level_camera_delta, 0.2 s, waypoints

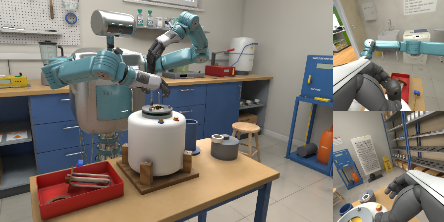R -34 152 838, 20 57 80, 97 0 -24, 46, tips 15 16 124, 21 77 126, 4 77 125. L -56 42 1018, -49 84 22, 39 -1 92, 41, tips 15 -19 124, 21 -74 125, 4 -75 125. Base. Camera 1243, 1 26 97, 100 -3 0

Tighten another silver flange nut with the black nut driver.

R500500500500500500501t500500500 L500500500499452500500t500500500i499499500m499499500 B500500500
